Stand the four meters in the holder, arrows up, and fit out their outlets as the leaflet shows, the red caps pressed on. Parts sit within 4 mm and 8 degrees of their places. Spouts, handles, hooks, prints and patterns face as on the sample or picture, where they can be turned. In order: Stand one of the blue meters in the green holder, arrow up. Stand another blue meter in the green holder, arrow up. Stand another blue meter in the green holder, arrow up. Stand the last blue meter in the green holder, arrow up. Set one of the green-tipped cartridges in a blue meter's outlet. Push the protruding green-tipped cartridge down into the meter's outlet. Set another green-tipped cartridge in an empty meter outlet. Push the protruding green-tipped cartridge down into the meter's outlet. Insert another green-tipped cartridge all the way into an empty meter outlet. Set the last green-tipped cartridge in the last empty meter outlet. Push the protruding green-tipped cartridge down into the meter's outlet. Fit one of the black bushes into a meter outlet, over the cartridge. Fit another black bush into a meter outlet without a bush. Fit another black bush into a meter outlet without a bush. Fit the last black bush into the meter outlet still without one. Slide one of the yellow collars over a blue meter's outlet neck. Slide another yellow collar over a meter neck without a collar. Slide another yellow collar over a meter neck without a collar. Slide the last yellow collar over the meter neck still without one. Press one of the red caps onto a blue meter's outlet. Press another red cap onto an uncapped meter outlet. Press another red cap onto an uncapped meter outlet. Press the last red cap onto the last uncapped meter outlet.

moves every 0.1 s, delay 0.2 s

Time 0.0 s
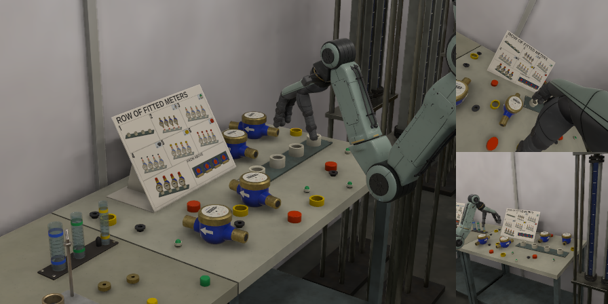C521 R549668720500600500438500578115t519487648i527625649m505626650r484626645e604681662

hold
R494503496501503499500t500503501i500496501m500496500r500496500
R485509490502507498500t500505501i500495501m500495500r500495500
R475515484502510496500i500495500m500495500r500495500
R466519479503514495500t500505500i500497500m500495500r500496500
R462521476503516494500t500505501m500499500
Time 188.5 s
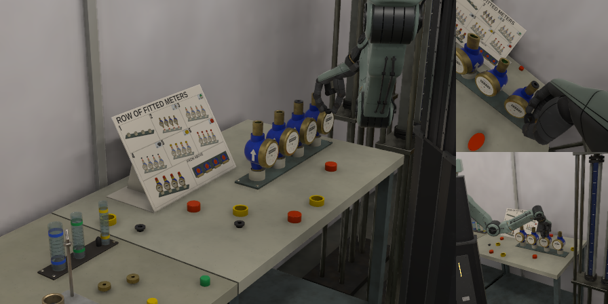C521 R587687831499600500417499555022t520535649i530576650m508576650r487551567e606659738

R490483546502509499500
R490489543501508499500
R492501531501506500500
R495510518
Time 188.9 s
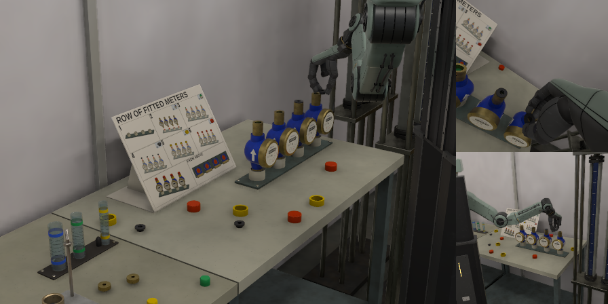C521 R583678852499600501426499567022t520535649i530576650m508576650r487551567e604643752

R498510507
R500503502501501500500
R500501499501501500500
R500501499
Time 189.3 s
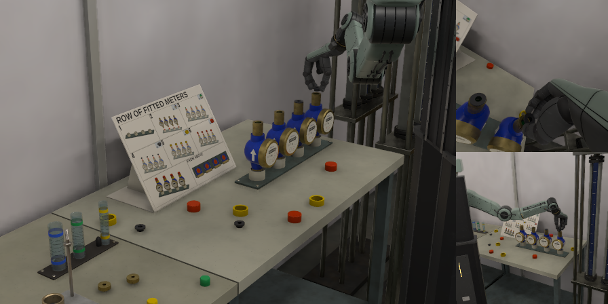C521 R581679861499600501429499571022t520535649i530576650m508576650r487551567e602635758

hold
hold
hold
R499502499
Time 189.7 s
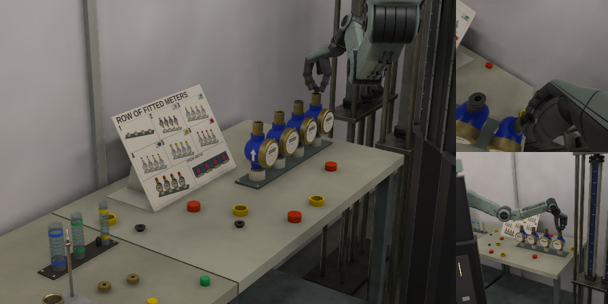C521 R581680861499600501430499571022t520535649i530576650m508576650r487551567e602636758

R498505498
R499505498
R500503500
R500502500
R500503500
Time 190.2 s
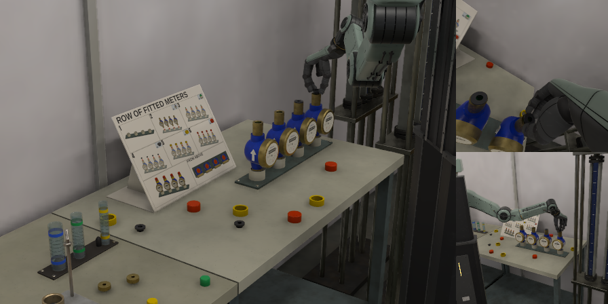C521 R580681861499600501430499571022t520535649i530576650m508576650r487551567e602637757

R500504500
R500505499
R500505499
hold
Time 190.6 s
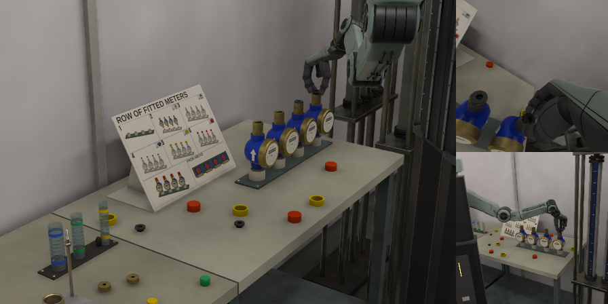C521 R581682861499600502430498571022t520535649i530576650m508575649r487551567e602637757

hold
hold
hold
hold
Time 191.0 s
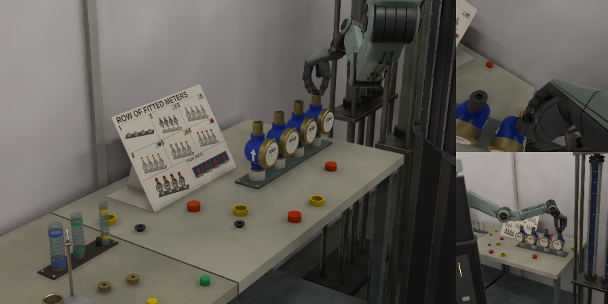C521 R580682861499600502430498571022t520535649i530576650m508575649r487551567e602637757

hold
R500503499t500505499i500498499m500498499
R500502499t500499500i500499500m500499500
R500501500i500501500m500501500
R499500500
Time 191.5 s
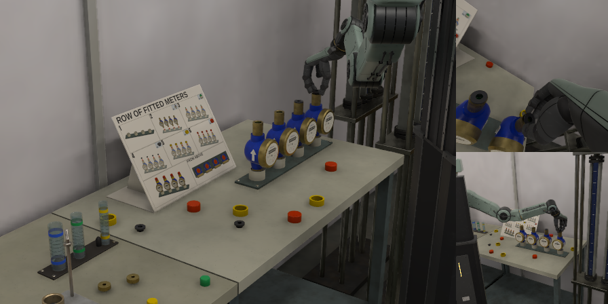C521 R581682861499600502430498571022t520534649i531576650m508575649r487551567e602637757

R499499499t500500499i500502500m500502500
R500498499t500499500
R500498500t500495500i500505500m500505500r500500501
R500498500t500495500i500506500m500508500r500498506
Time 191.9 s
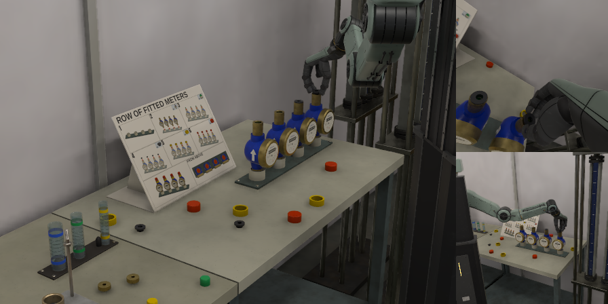C521 R580682861499600501430499571026t520533649i531577650m508577649r487551567e602637757

R500497500t500497500m500505501r500497508
R500496500t500504500i500496500m500498501r500498511
R500494500t500508500i500491500m500493501
R501493500t500511500i500489500m500490500r500500504
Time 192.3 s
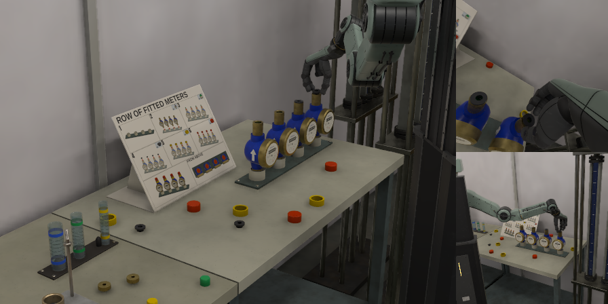C521 R580681861499600501430499571036t519528649i531583650m508584650r487549574e602637757

R501495500t500510500i500494500m500494500
Rt500504500i500495500m500494500
Rt500501500i500498500m500498500
Rt500503499i500496499m500497499r500500499
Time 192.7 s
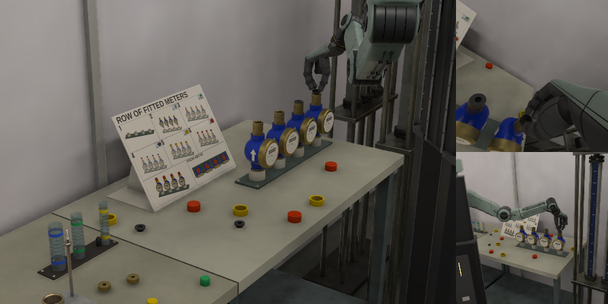C521 R581679861499600501430499571014t519540649i531572650m508574650r487549580e602636758

Rt501508498i499495498m500495498r500500496
Rt501508497
R500503499t500506498i500497499r500500496
R500506499i500498500r500500497
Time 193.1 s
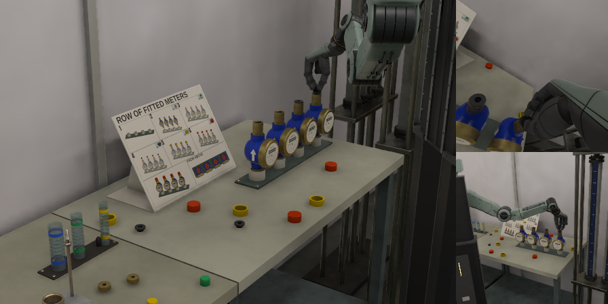C521 R581679861499600501430499571004t520545647i530567649m508570649r487549577e602636758

R500507499i500499500r500500497
R500509499t500498501r500500497
R500511499r500501497
R500511500
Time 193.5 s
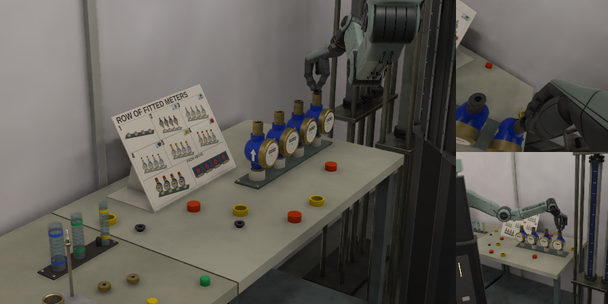C521 R580680861499600502430498571000t520549646i530565649m508569649r487549573e602636757

Rt500499501r500502498
R500508499t500498501
Rt500497501
Rt500496502i500501501m500499500r500500501
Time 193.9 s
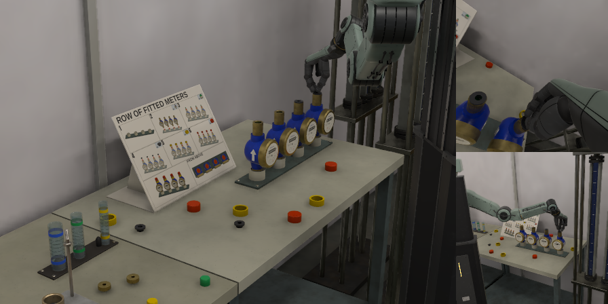C521 R580681861499600502430498571000t520550646i530565649m508569649r487550570e602636757

R500507499t500495502r500499502
R500504499
R500499500t499494502r500499503
R500494500i500503500
R499488497t499493502i501505501m500502501r500499507
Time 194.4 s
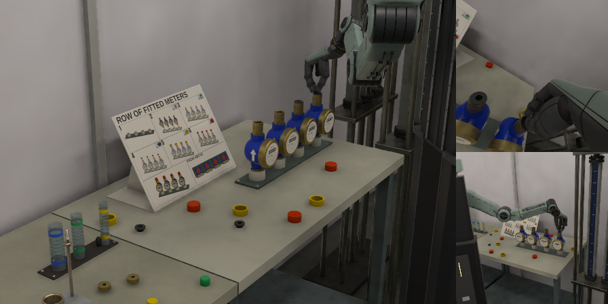C521 R580681861499600501430499571000t520549647i530566650m508569649r487550572e602636757

R495484486500498500500t500493501i501508501m500506501
R490485474500495500500t500491500i500509500m500509500r500499505
R486493463500494500500t500490500i500510500m500510500
R483500456500493500500t500489500i500511500m500511500
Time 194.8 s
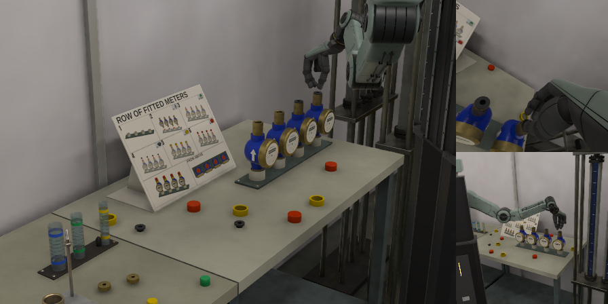C521 R579676857499600502428498570014t519540649i531573650m508572650r487549579e601638756

R481504452500492500500t500491500i500509500m500509500
R480505450499491500500
R479505448499491500500
R479505448499491500500
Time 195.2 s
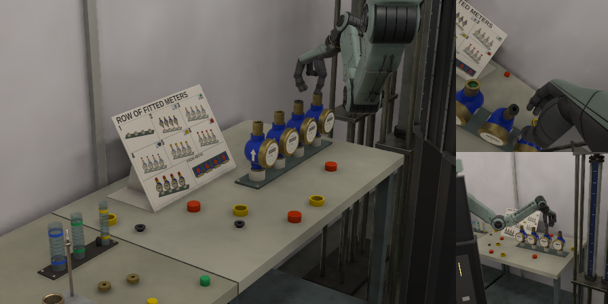C521 R571676838499600503421498561038t519528649i531585650m508585650r487548580e599653745

R480505449498491501500
R480504449498491501500
R480504449499492500500
R479505449499492500500
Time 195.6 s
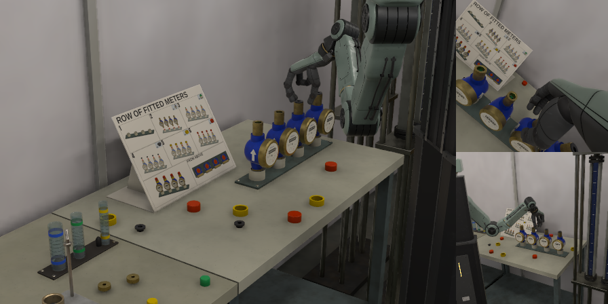C521 R562677815499600503413497550041t519526649i531586650m508586650r487548580e595665731

R479506449499491500500
R479507449499490500500
R480508450499489501500
R479510451499488501500
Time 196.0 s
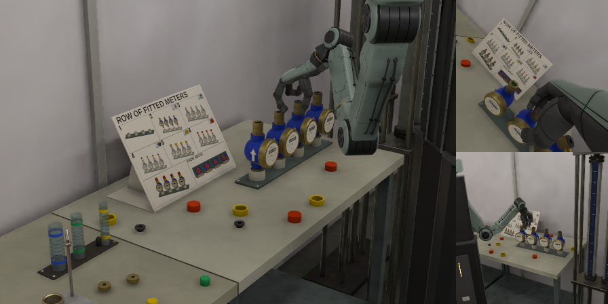C521 R553679792499600504408497539041t519526649i531586650m508586650r487548580e593674717

R479513451498488500500
R478516451498487500500
R478518453499486500500
R478519454499485500500
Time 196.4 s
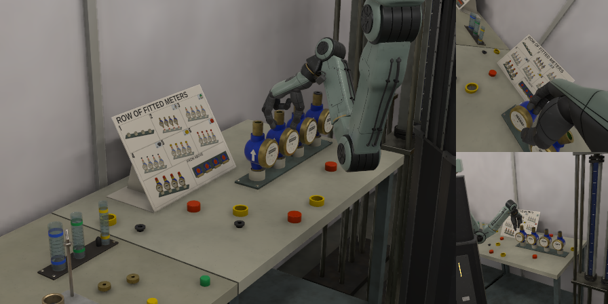C521 R544684770498600503402497522041t519526649i531586650m508586650r487548580e591680703

R478521455499484500500
R478523455499484500500
R478523456499484500500
R478524456499483500500
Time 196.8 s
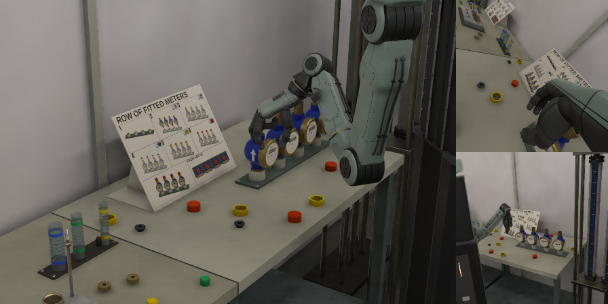C521 R534693750498600502400498498041t519526649i531586650m508586650r487548580e591683689

R478524456499483500500
R478524456499484501500
R479524456499484501500
R478524456499484500500
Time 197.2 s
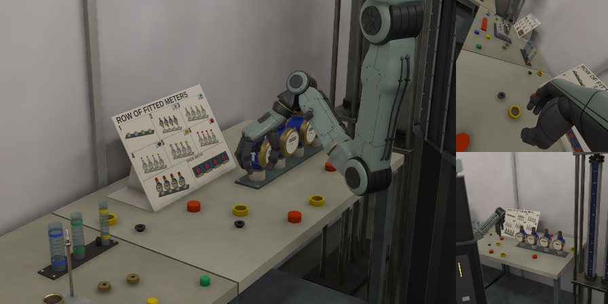C521 R525704730499600501404499473041t519526649i531586650m508586650r487548580e593685678

R478525457499484500500
R479527459499484500500
R485527469499488501500
R492525483499494501500
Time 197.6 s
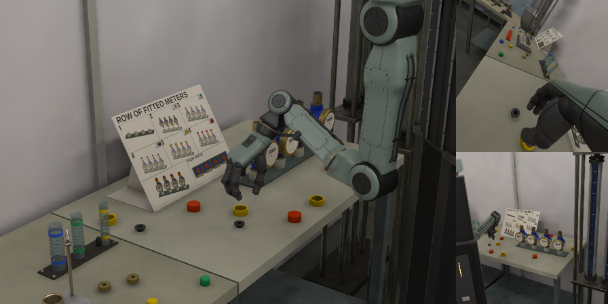C521 R515714711500600500413500450041t519526649i531586650m508586650r487548580e595685672

R497516493
R499506498
hold
hold
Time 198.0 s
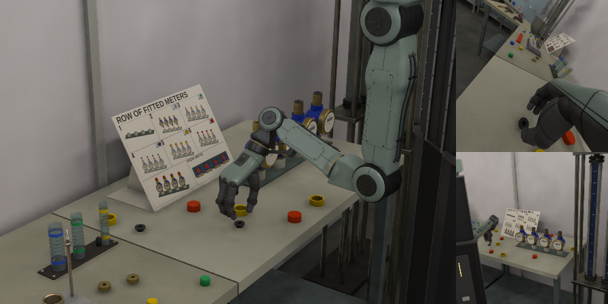C521 R512723704500600500418499443041t519526649i531586650m508586650r487548580e597685671

R500500500500499500500
hold
R500500500500500500500
hold
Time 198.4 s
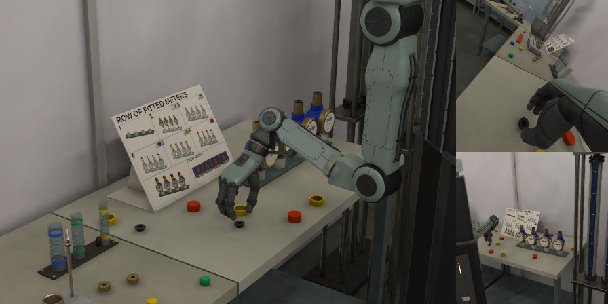C521 R512723704499600499418499442041t519526649i531586650m508586650r487548580e597685671

hold
R499509501
R498518502t501502500i500498500m500498500
R499519501t501506500i500495500m500495500
R500516500500501501500i500495500m500495500
R500509500t500504500i500494500m500495500
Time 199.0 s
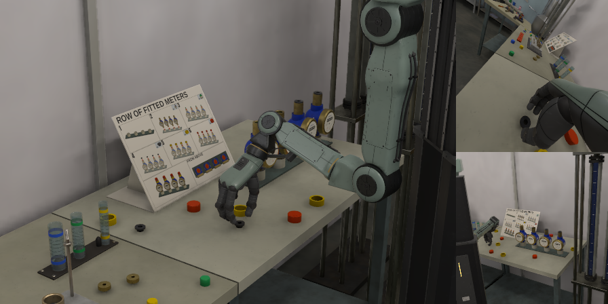C521 R511727704499600499418499442040t519527649i531586650m508586650r487548580e597685671

Rt500504500i500494500m500495500
Ri500494500m500495500
Rt500504500i500494500m500495500
Rt499500500i500499500m500495500
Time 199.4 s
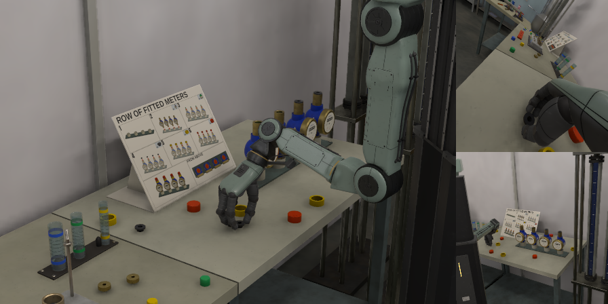C521 R511731704499600499418499443028t520532649i531578650m508579650r487548580e598685670

Rm500495500
Rt500503499i500497499m500499499
R500502500t500507499i500494499m500499499r500500498
Rt500512497i499493498m499497498r500500496
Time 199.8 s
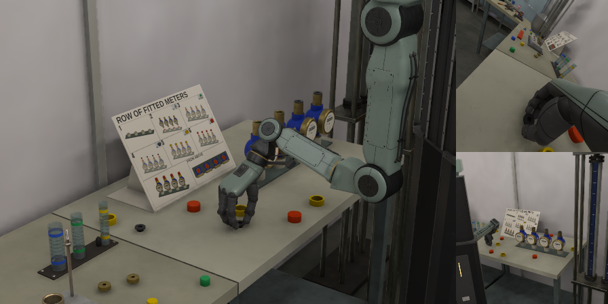C521 R511731704499600499418499443024t520532649i531576650m508574650r487548580e598685670

Rt500511498i499495499
R500500500r500500496
R500490501i499495499r500500497
R502478506500502500500t501510498i499494498r500500497
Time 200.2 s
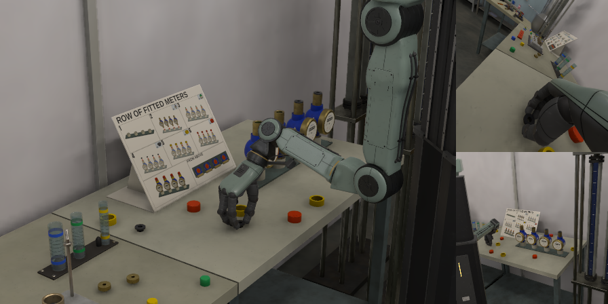C521 R511731704499600500418499443022t520533649i531574650m508574649r487548576e598685670

R506471518500507500500m500496499r500501497
R511470529500511500500
R514471536500514500500r500501497
R514473539500515500500
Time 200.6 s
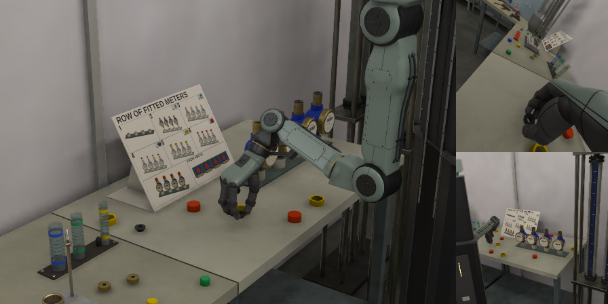C521 R513723708498600500415499447021t519534649i531574650m508574650r487548572e597685671

R514473540501515500500r500501497
R515473540501515500500
R515473540501515500500
R515473540501515500500t502510498r499502499
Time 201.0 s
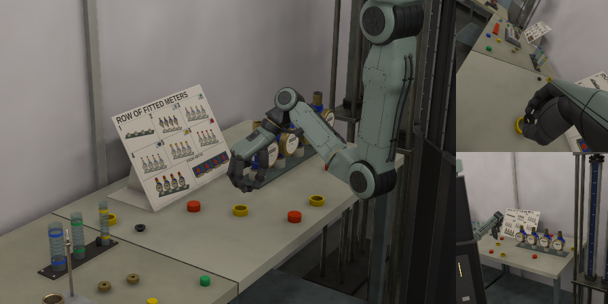C521 R519711725497600500405498467021t519534649i531574650m508574650r487550569e594685675

R515473541501516499500
R514473541500516499500
R514473540500515500500
R515473540501515500500
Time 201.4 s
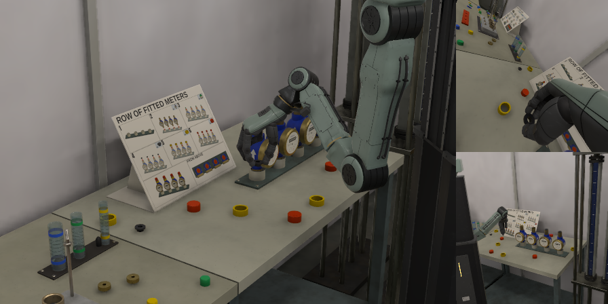C521 R526698743497600501400497491021t520534649i531574650m508574650r486552567e591684683

R515474540501515500500
R514475540501515500500
R514477542501514499500
R514479543501513499500
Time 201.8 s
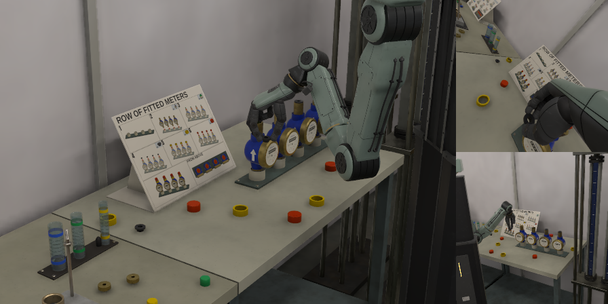C521 R532686761497600502401496514021t520534649i531574650m508574650r486552567e588681696

R513482545501511499500
R512485546500509499500
R511490547500507500500
R510495548500505500500
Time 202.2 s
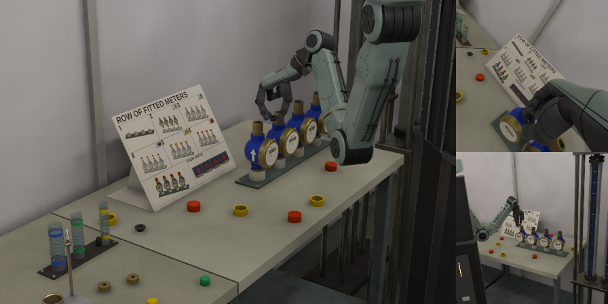C521 R538677781498600503406497534021t520534649i531574650m508574650r486552567e587676711

R509501547500503499500
R508506542500502499500
R505512529
R502516516
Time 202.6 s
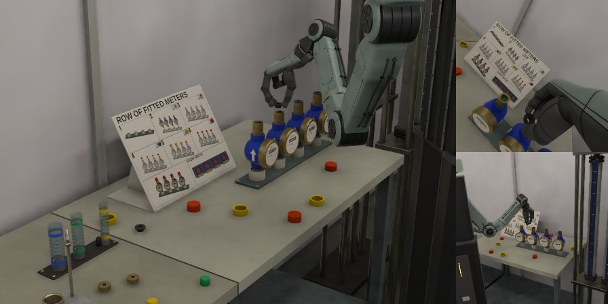C521 R543675802499600501409499541021t520534649i531574650m508574650r486552567e587668725

R500511505
hold
hold
hold
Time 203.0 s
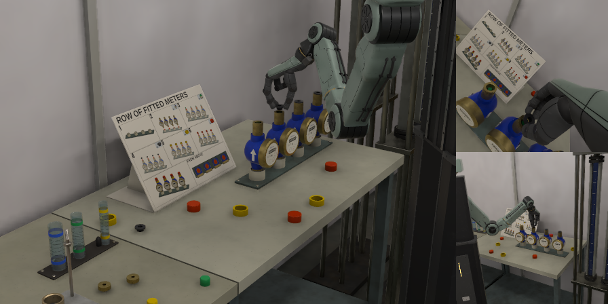C521 R545680811499600501409499542021t520534649i531574650m508574650r486552567e587666729

hold
R500500500
hold
hold
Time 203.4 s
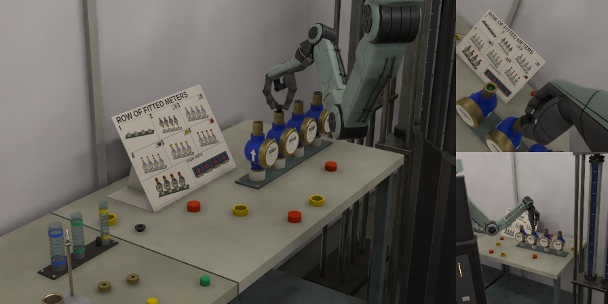C521 R545680811499600501409499542021t520534649i531574650m508574650r486552567e587666729

R500502500
R500505500
R500505499
R500503499
R500503500
R500504500
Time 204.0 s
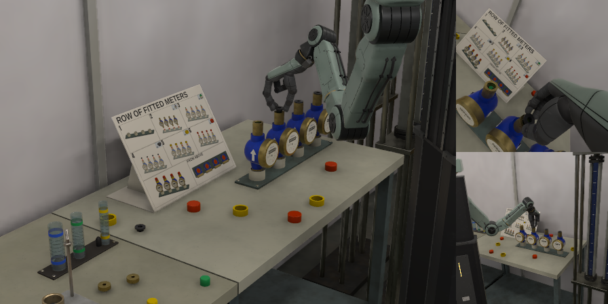C521 R545681811499600501409499542021t520534649i531574650m508574650r486552567e588667728

R500504500
R500505500
hold
hold
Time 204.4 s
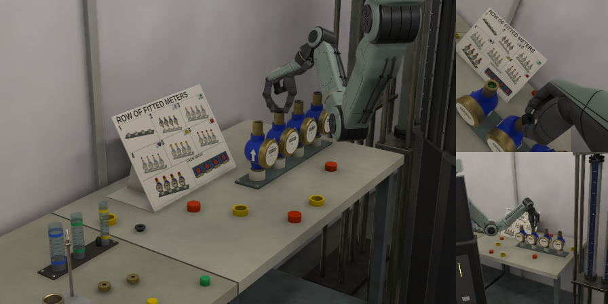C521 R545683811499600502409499542021t520534649i531574650m508574650r486552567e588667727

hold
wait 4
R500501500t501505499i499497499m500498499
R500500500t500499500i500499500m500499500
Ri500501500m500501500
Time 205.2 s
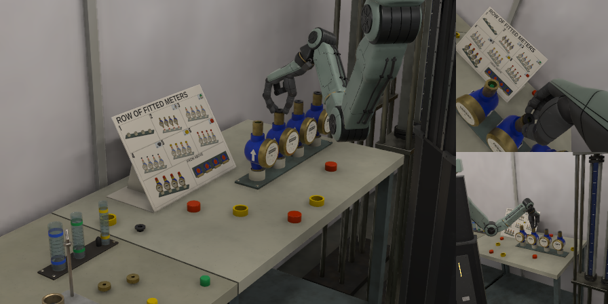C521 R545683811499600502409499542021t520534649i531574650m508574650r486552567e588667727

R500500500
R500499500t500499500i500501500m500502500
R500498500i500501500
R500498500t500495500i500506500m500505500r500500501
R500498500t500495500i500508500m500508500r500498505
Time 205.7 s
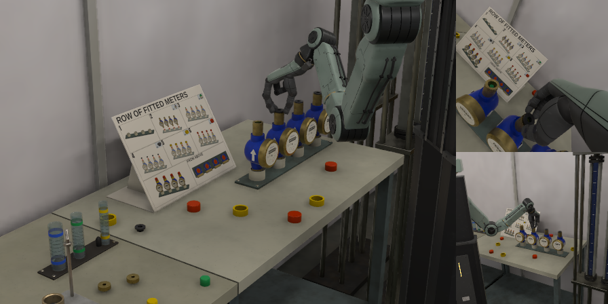C521 R544683811499600501409499542025t520532649i531576650m508575650r486552567e588667727

R500497500t500497500r500499506
R500496500t500505500i500496500m500497500r501497511
R500495499t500510500i499490500m500491500
R501494498t500512500i499487500m500488500
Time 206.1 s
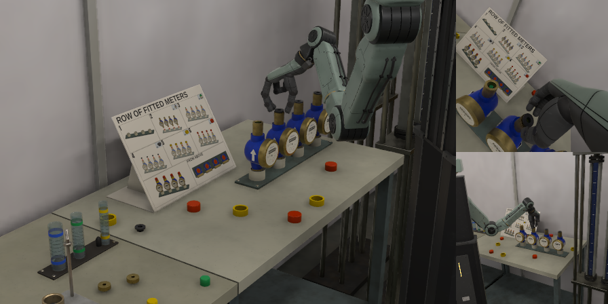C521 R544682811499600502409499542037t520527649i531583650m508583650r486551572e588667728

R501495498t500506500i500494500m500495500
Rt500505500i500496500m500496500
Rt500502499i500497499m500499499
Rt500506498i499496499m500496499r500500498
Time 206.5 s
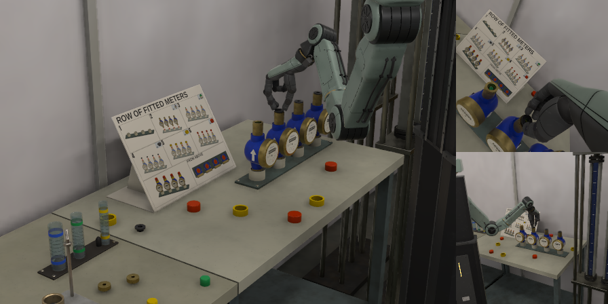C521 R545680810499600502409499542014t520538649i531571651m508572650r487548580e588667728

Rt500503500i500500499m500499500r499500500
Rt500503500i500499500m500499500r500500499
R500502500t500505499i500498499m500498499r500501497
R500505500t499500500i500501500m501500500r500500501
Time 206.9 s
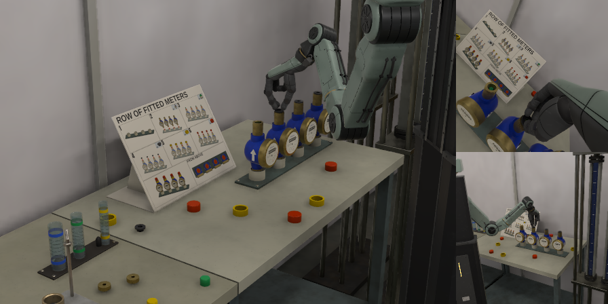C521 R545680810499600501409499542007t520543648i530568650m508569649r487548579e588667728

R500506500t499498501
R500507500t500497501m500502501
R500507500
R500508500t500498500i501503502
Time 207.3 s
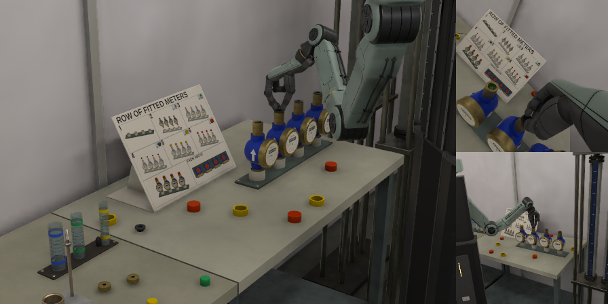C521 R545681810499600502409498542005t519544648i530568649m508569649r486548579e588667728

Ri501504502
Rt500498500i501505502
Rt500499500i501506502m500502501
Rt500501500i502507502
Rt500501500
R500505500i502508503
R500500499m501502501
R499495499i501508503
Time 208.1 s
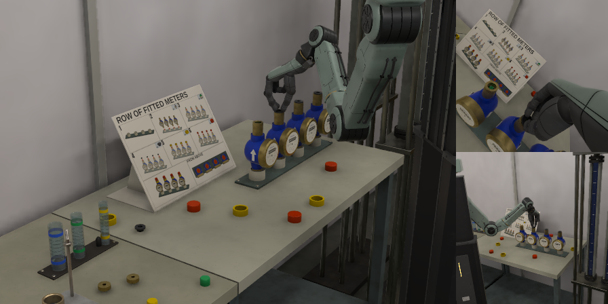C521 R545681810498600502409497542007t519542649i530567649m508569649r486548580e588667727

R498491499m500499500
R493485492i499498499
R486484482t500499500i499496498m500500499
R476492471t500495500i499500498m500504499
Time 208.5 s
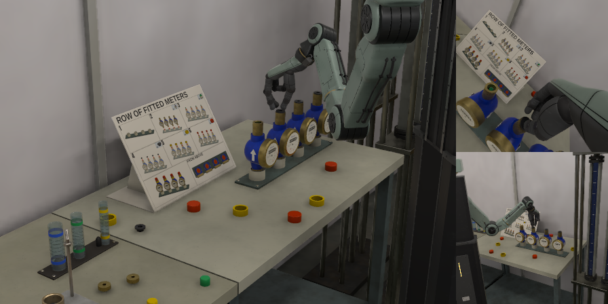C521 R544679810499600502409499542012t519543649i532575652m509571650r486548580e587666728

R468501463t500492500i500506499m500508500
R465506460t500490500i500510500m500510500
R466506460501500500500t500489500i500511500m500511500
R467506461t500491500i500508500m500509500
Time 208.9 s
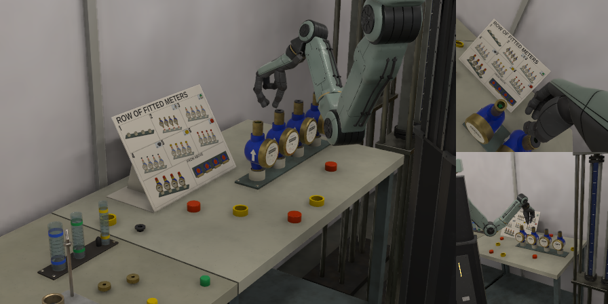C521 R534675798499600502409499542017t519538649i531574650m508574649r486548580e583670723

R467505461
R466505461i500502500
R465506461
R466508461
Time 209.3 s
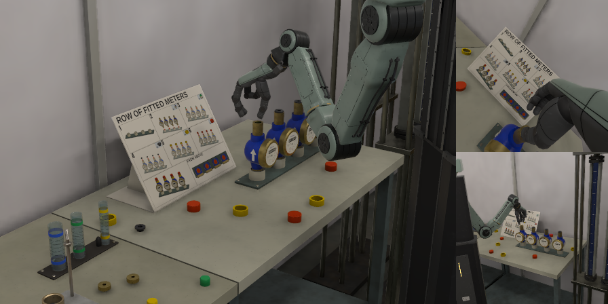C521 R519678780500600503409498542040t519527649i531585650m508586650r486548580e578675710

R466509461
R466510462
R467511463
R466514463
